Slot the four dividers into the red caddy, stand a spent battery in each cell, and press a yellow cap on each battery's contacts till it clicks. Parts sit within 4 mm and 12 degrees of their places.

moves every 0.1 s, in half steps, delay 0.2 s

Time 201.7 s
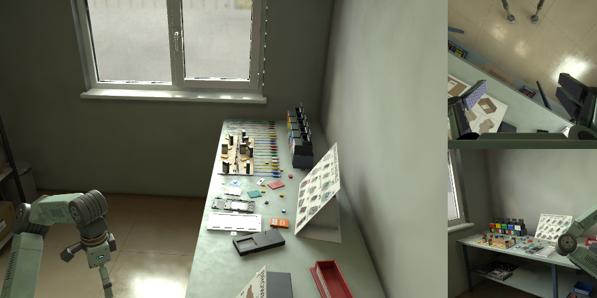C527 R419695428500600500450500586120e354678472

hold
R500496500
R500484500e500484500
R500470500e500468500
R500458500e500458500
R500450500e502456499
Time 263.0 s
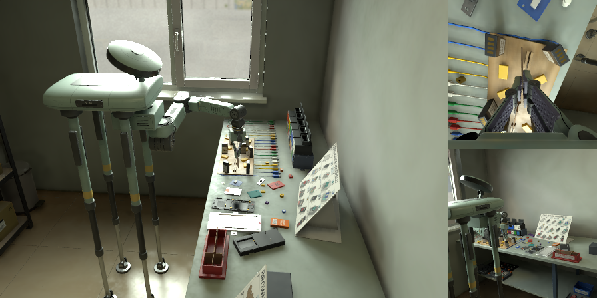C527 R520729693500600500401500488002e443677739

R477472382500478500500
R476492374500474500500
R474502368498472501500
R473504367498470501500e585490460
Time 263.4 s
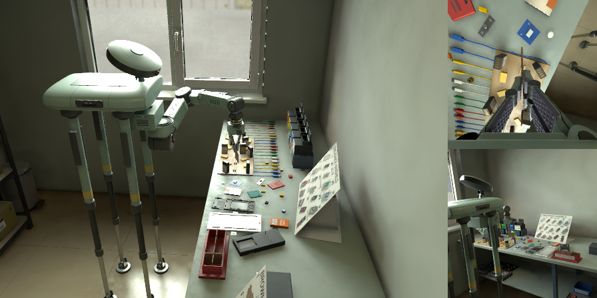C527 R516721674501600501403501476002e452667734

R475504372498468501500e590498456
R475504372498466501500e598504444
R474502368498466501500e604506431
R475502370498466501500e600506422
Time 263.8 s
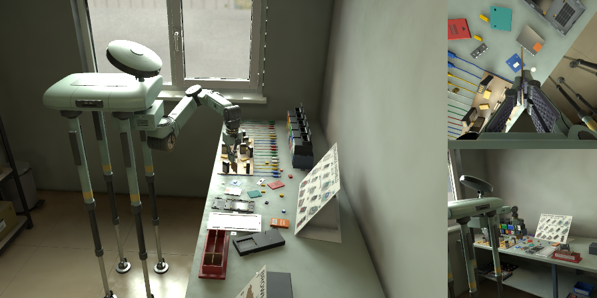C527 R511722646500600501411501454002e472664723

R474502368497462499500e596500406
R475502370497462499500e590504396
R474502368498462501500e588516386
R475504372498464501500e573510381
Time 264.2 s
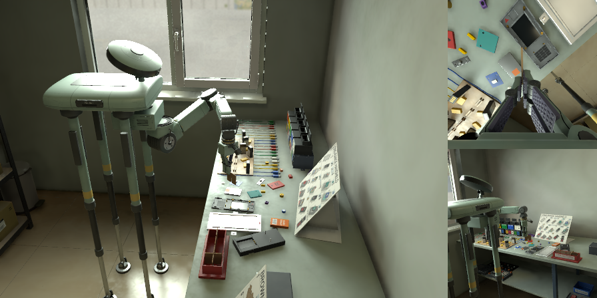C527 R505722618500600501426501432002e493664703

R474502368499462498500e562502373
R475500372499464498500e550508371
R475502370497464499500e536504368
R477504370498466501500
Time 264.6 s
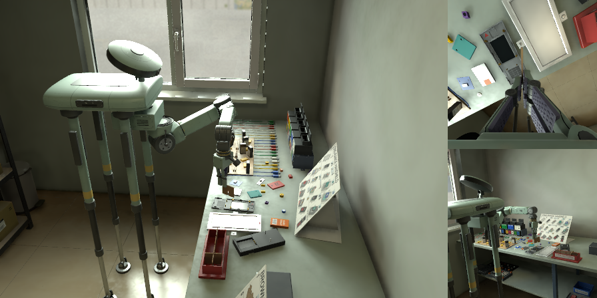C527 R500722590500600501447501415002e507666676

R477502370497468499500
R477500370497470499500e503506370
R477502370497470499500e498526370
R477504371499472498500e486522372
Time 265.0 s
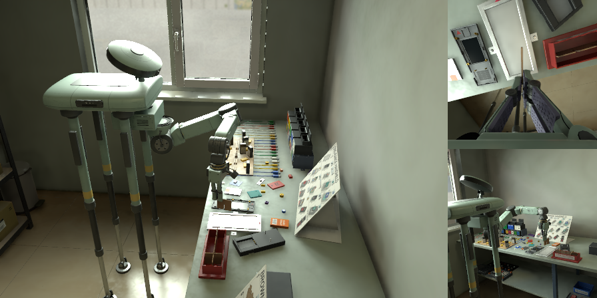C527 R494723562500600501469501405002e509665647

R478502378499478498500
R478502380497480499500
R485506401497488499500
R488510421497494499500
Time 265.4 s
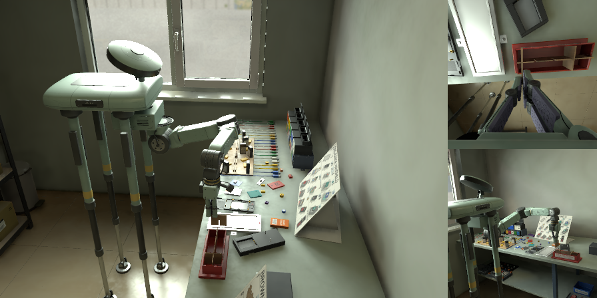C527 R489723535499600501487501401002e504668620

R494516453
R500518478
R504512494
hold
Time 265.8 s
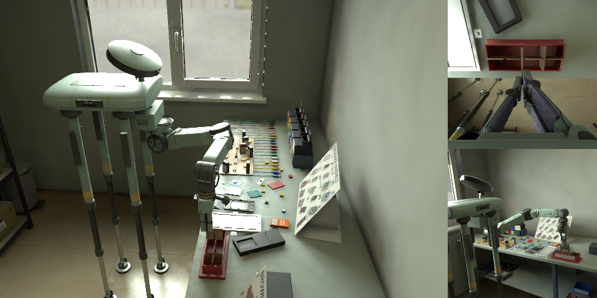C527 R486726520500600501492501400002e499671609

hold
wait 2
R500500500
hold
hold
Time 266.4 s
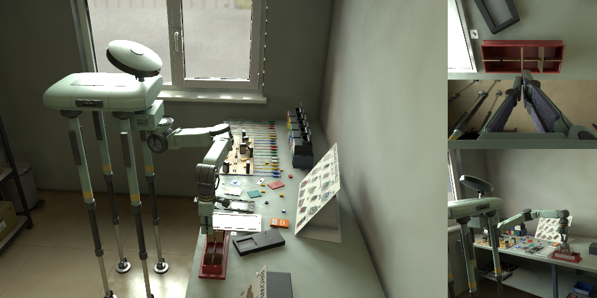C527 R486727520500600500492500400002e499671609

R500502500
R498506501
R498510501500502500500
R500512500
R500512500
R500512500
